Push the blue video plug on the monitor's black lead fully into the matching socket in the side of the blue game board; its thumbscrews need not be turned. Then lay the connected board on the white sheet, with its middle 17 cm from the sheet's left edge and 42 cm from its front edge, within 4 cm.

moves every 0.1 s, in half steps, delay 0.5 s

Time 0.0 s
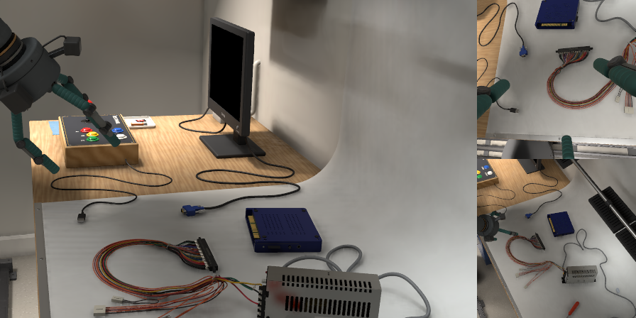C518 R438582509551578537577479439128e380483519

hold
B502495500
B505483500
B510468500
B514457500
B515452501
B514456501
B510467500
B505483500
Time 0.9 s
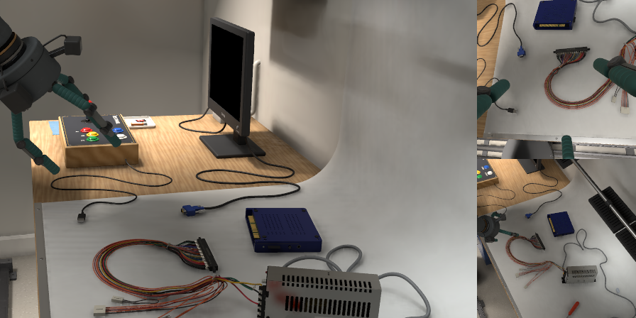C518 R440581503551578537576479439128e383483512

hold
hold
hold
hold
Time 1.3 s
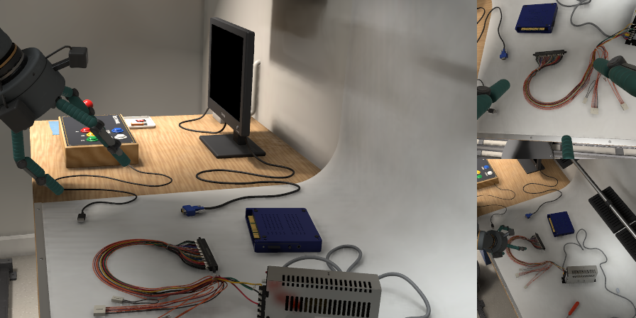C518 R446582483550578538577480439128e389483493

hold
hold
hold
R508500507508508505460
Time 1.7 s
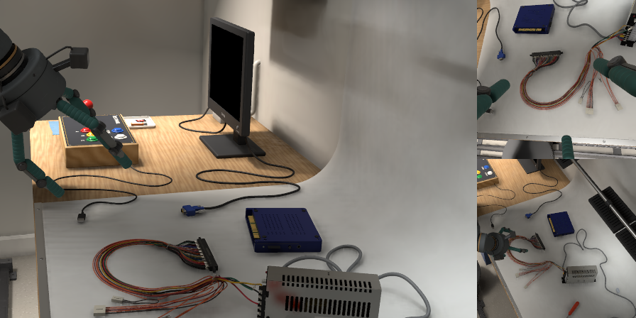C518 R446582483550578537577479439128e389483492

R517502515521516513460
R530504526531524520460
R540502536542532523461
R545502541546536527500
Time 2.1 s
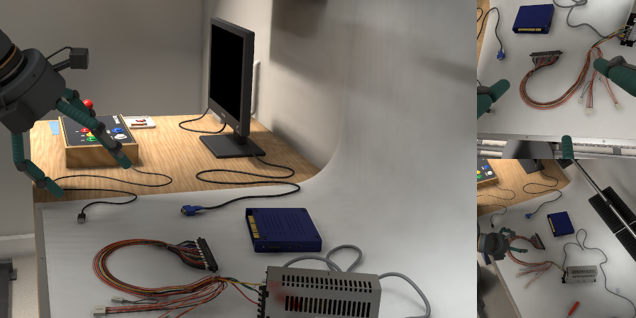C518 R446582483550578537577479439128e389483492

R545502539548538529500
R545502539550540529500
R545500539550540529500
R547500539550540529500
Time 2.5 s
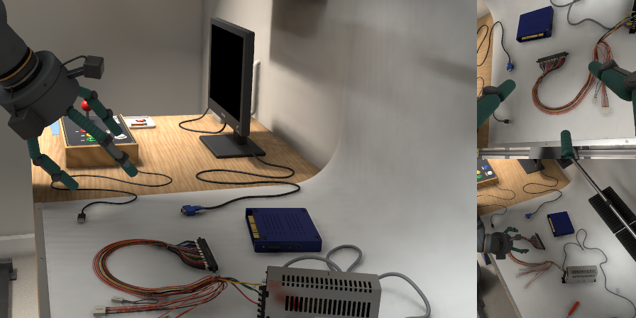C518 R453582488547575546565505425107e395487491

R547502539548540529500
R544502537546538529500
R542500535544534525500
R534500528535528520500
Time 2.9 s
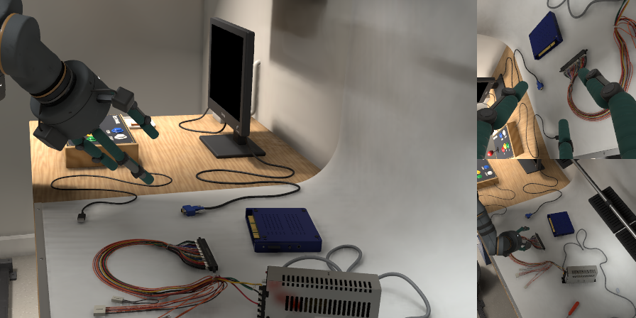C518 R462583497547566559536547419084e404494489

R523500519525520514500
R511500509512510507500
hold
hold
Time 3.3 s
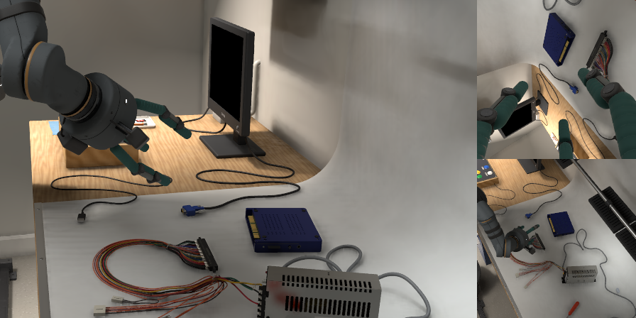C518 R473583506552553567498579439084e410500488

hold
R517508509496502500500
R535518520490504501500
R558530536484506499500
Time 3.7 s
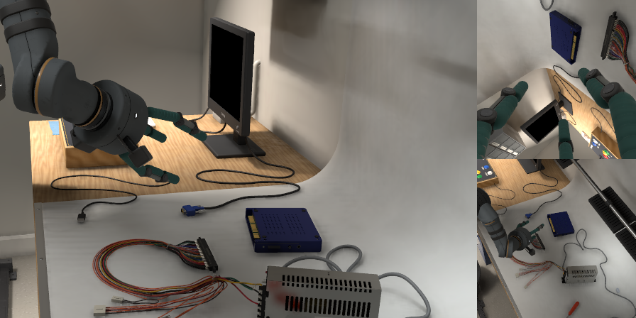C518 R475583508554550568490584446084e412502489

R575540545480508499500
R583544551478508501500
R587546551476510502500
R589546551474510500500
R589546553474510500500
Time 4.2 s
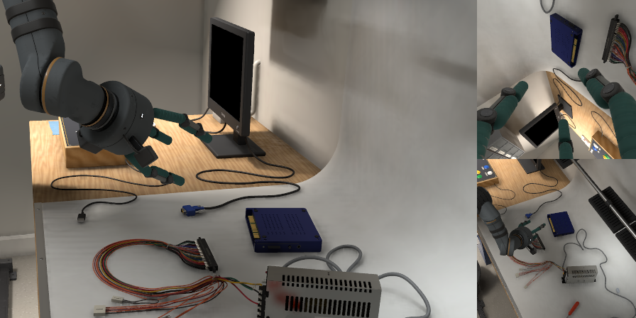C518 R481586511556553564489581443084e417501494

R589546553474510500500
R589544551476510500500
R589544551476510500500
R589544551474510500500
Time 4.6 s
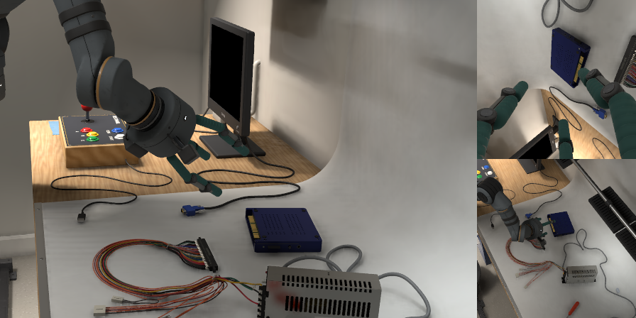C518 R499595522559562551485571431084e430502508

R589546553474510500500
R589544553474510500500
R587542551476510500500
R581540547478510499500
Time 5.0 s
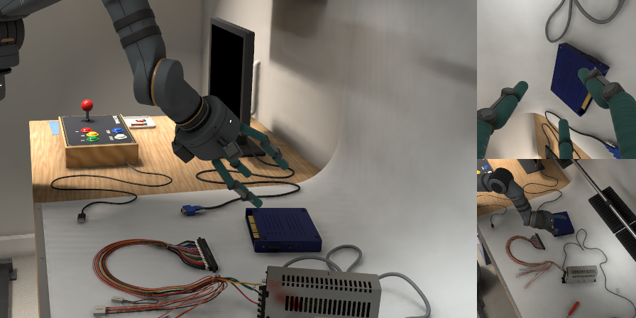C518 R518605533562570536481558421084e443508526

R564532536482508499500
R548518525486506499500
R529506510492504499500
hold
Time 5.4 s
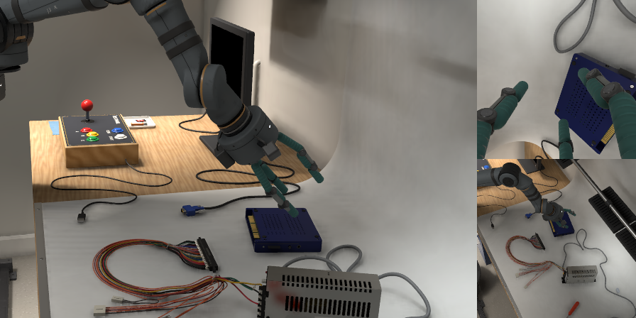C518 R537615545563575519475543413084e453518544

hold
hold
R502500500
hold
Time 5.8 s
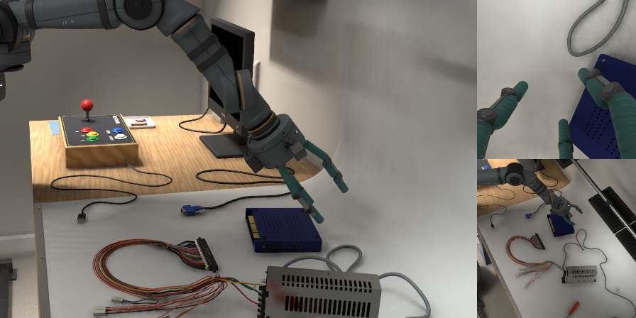C518 R549621552563577508471533410084e457528554

R504508502
R512524503
R519538509
R521546513
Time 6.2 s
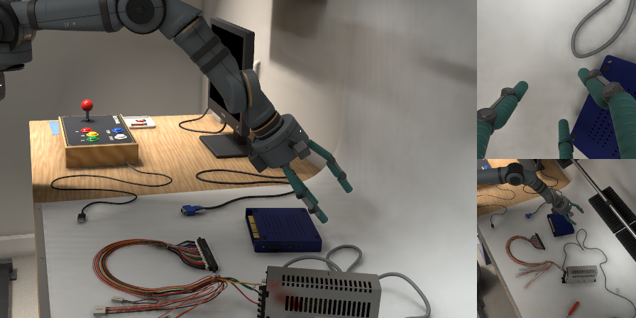C518 R550621552564577507471532410084e457528554

R511538509
R489524509500496498500
R472510506500492498500e494480468
R458506501500488500500e483478451
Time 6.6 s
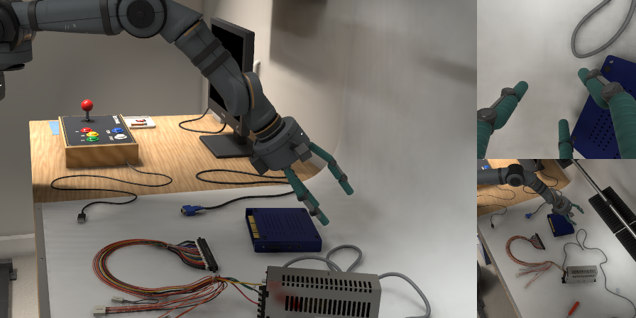C518 R552626553564577507471532410084e458535555

R450506501500486500500e475484455
R446506505500484500500e463492458
R447506511500482502500e458498463
R446506509500482502500e460498468
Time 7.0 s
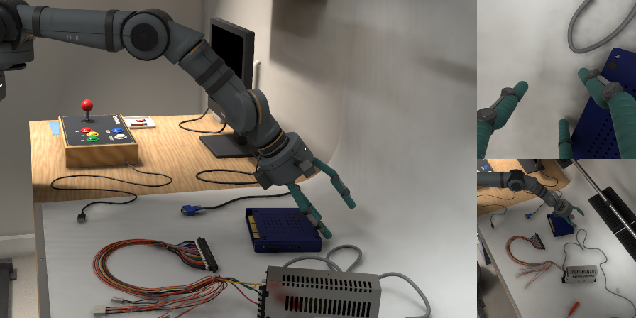C518 R552631555564576508473532409084e458538553

R454504507500486502500e471498478
R472506504502492502500e483500485
Re498498494
hold
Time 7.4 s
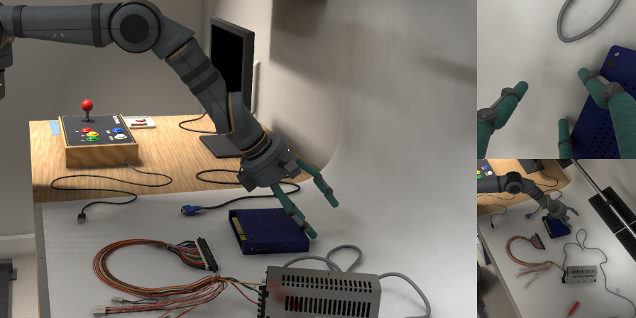C518 R541631556563576515483532407084e450536544

hold
R500486496500500500500
R503472492
R506474494
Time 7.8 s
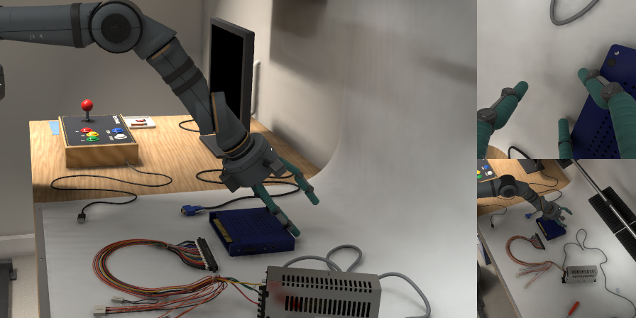C518 R535631557562576519489532406084e446535541

Re508482503
hold
R502500500e510488505
Re516488507
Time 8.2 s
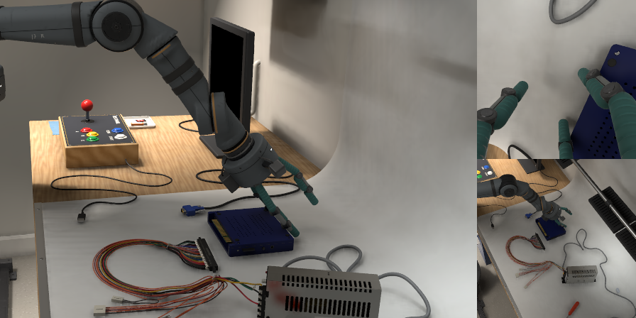C518 R535630556561577519489532406084e447532541

Re512488507
R500500500e510486507
Re515486509
Re517488511
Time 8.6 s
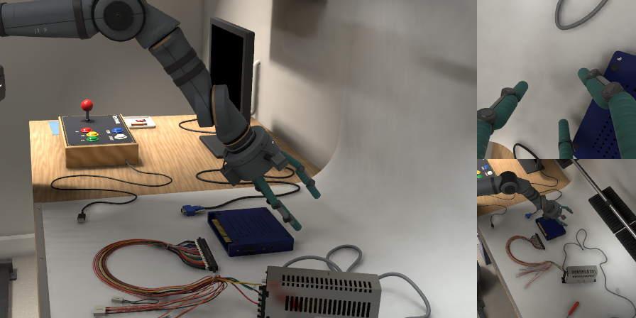C518 R535628556561577519489532406084e449529542

R502500500
Re513492511
hold
Re511492515
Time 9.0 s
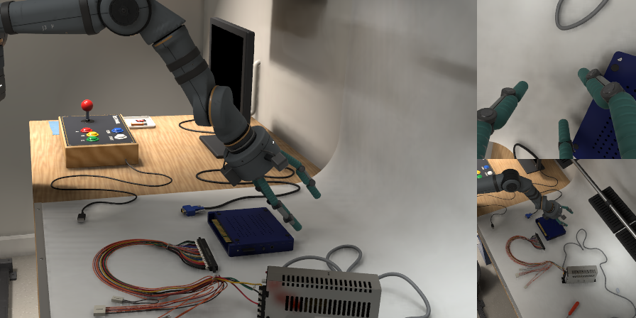C518 R535627556561577519489532406084e451526543

hold
Re507498516
hold
Re501500514
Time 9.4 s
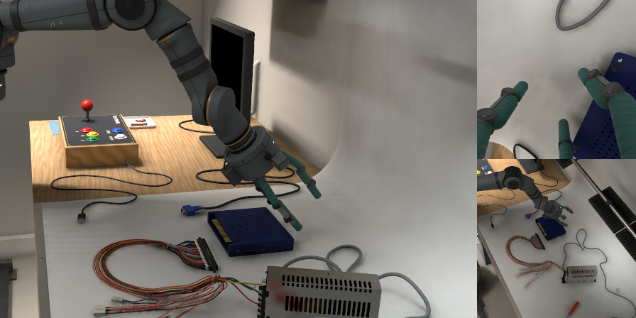C518 R535627556561577519489532406084e454525545

hold
Re495504518
R490490501500500500468
R458468505
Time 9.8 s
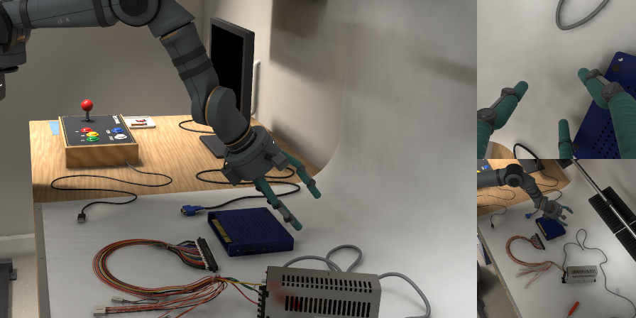C518 R535627556561577519489532406084e455524548

R426454505498498500500
R403468516498494500500
R393488527500494502500
R392498529500494504500
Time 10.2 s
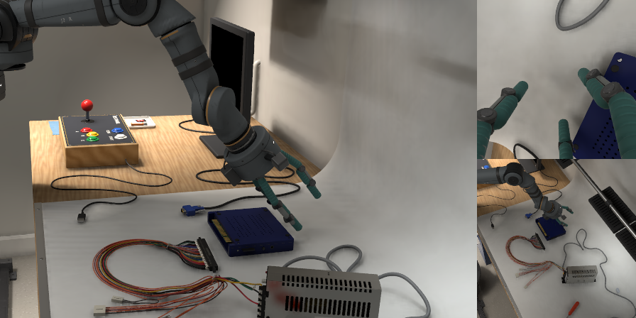C518 R535627556561577520489532406084e454523551

R392502529498492504500
R390504529498492502500
R390508529500492502500
R394516529500492504500
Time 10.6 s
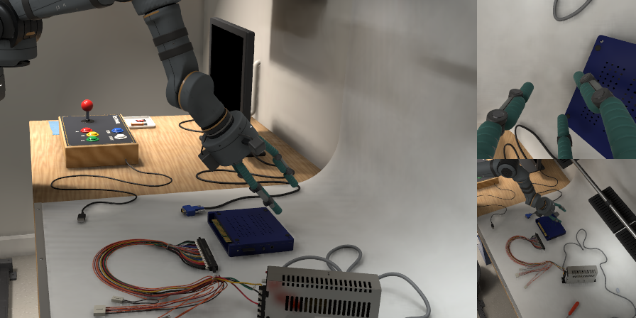C518 R515620559561577521492532406055e446510554

R407520524500492504500e469506490
R429520518500492504500
R453514513
R480508505
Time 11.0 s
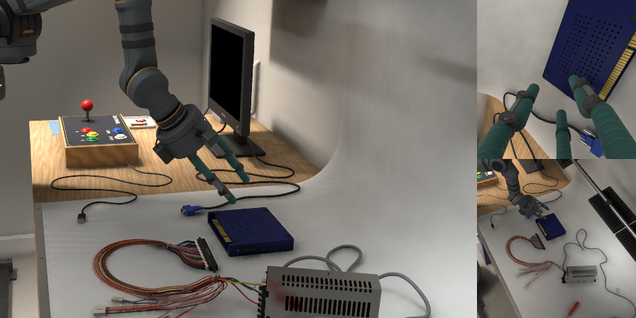C518 R491620566559578523497531405052e438505555

hold
hold
R500500500
R500506504
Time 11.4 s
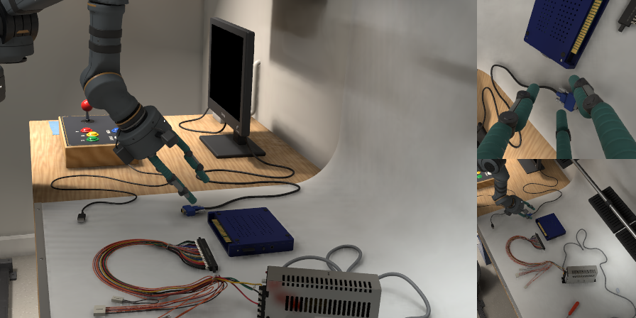C518 R476623570557578526501531405052e432507553

R505520514500498500500
R511532521500496500500
R513538523500496500500
R513538517
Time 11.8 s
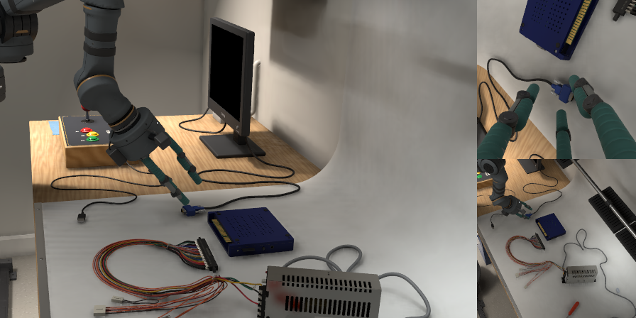C518 R475624570556579526501531405052e432507552

R509528509
R504518504
R502508502
hold
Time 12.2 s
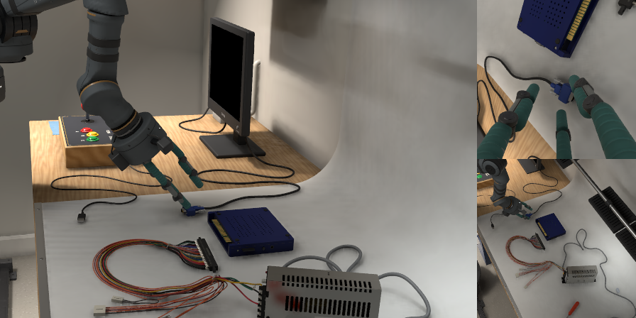C518 R476629573555579527503531405052e436513554

hold
R502504502500500502490
hold
R500504502500498500491
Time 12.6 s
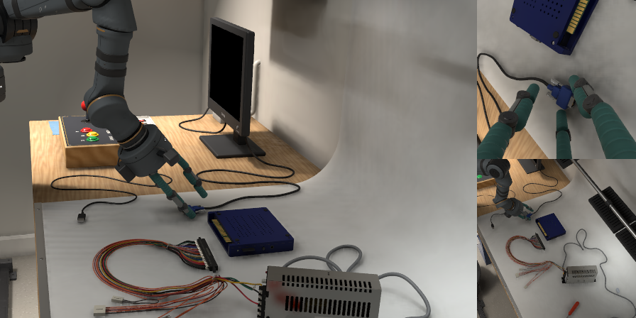C518 R478634575556578527503531405052e438518555

R500504502
R502502500500500500493
hold
R502502500500500500492
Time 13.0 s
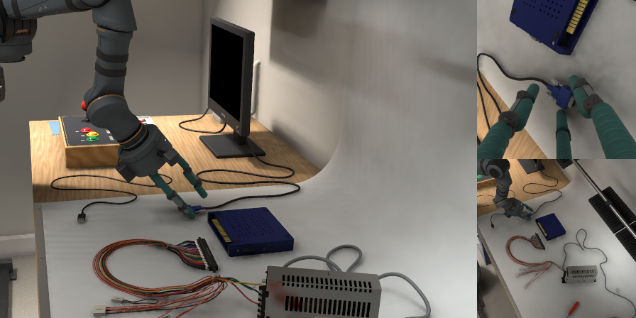C518 R478634575555579527503531405047e438517556

hold
R500502500
hold
hold
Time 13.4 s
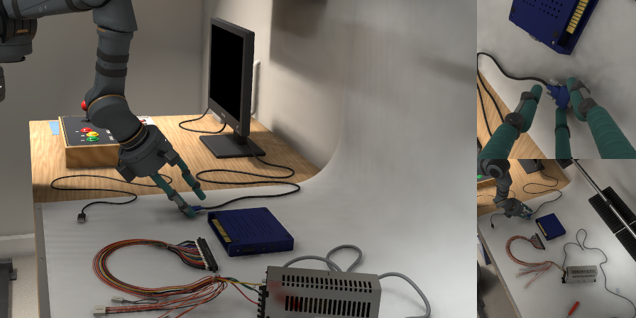C518 R478635575555579527503530405041e438517556

hold
R500480500
R500460502500498498500
R500448506494484492500
R501448510485466485500
R499458516479452479500
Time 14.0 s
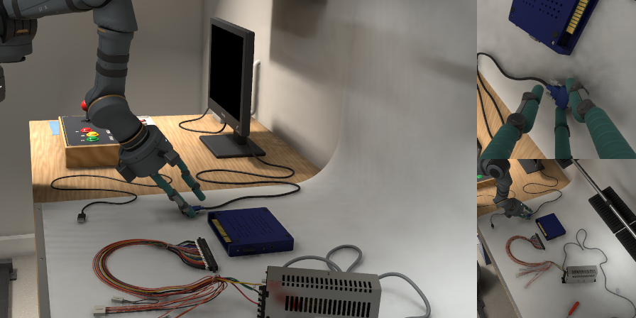C518 R478635575555579527503531405039e438518556

R497470522476446475500
R498478524476444475500
R500484524476444475500
R499488522476442475500
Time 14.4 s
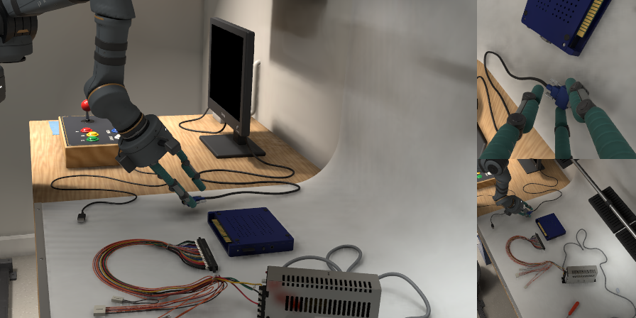C518 R478626576556578529513526404039e434509557

R497490520476444473500
R499492518478446471500
R499494518478446469500
R499498516480446467500
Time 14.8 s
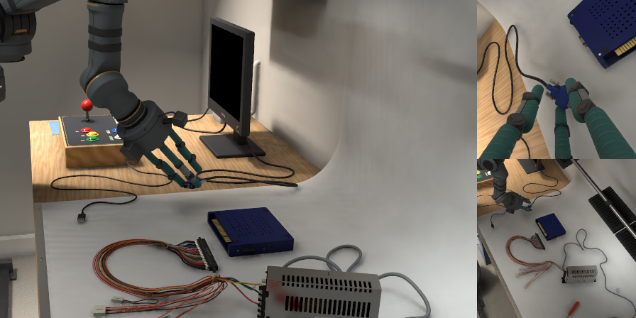C518 R477620581555574538553503415039e431506557

R499500516480446465500
R499500516480446465500
R499502516480446467500
R499504516480448467500
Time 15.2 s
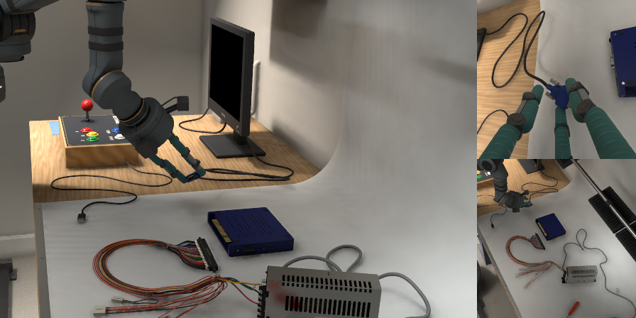C518 R477618585552571548581476446039e430508556

R501504516480448465500
R501504514484448461500
R503504514485450459500
R505506512487450459500
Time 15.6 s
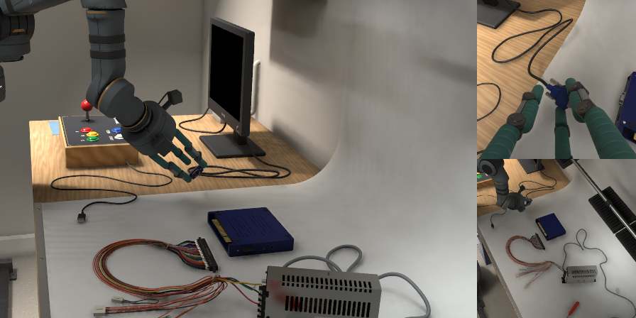C518 R477617589548566558585449488039e431512554

R503506514487450459500
R505506514487452457500
R507506512487452457500
R507508512487450459500
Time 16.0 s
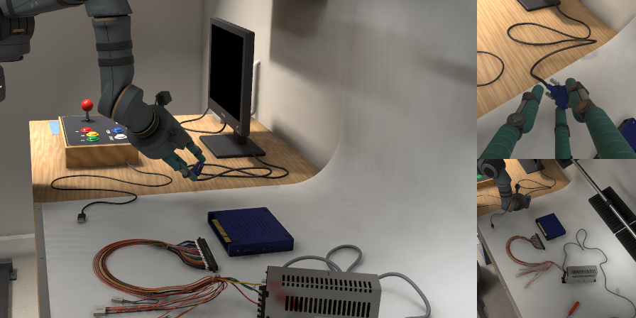C518 R477619592541562567564429528039e433517553

R507508514489452457500
R509508515493454454500
R509506515495454452500
R511508517497454452500
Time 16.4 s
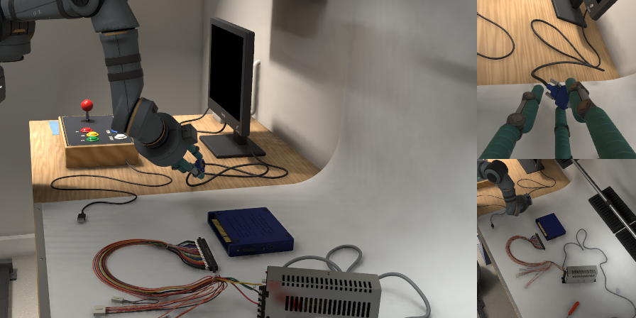C518 R478620595533557575523418552039e436524552

R513510517497456450500
R515512515499456450500
R517514511497456452500
R516524495488462461500
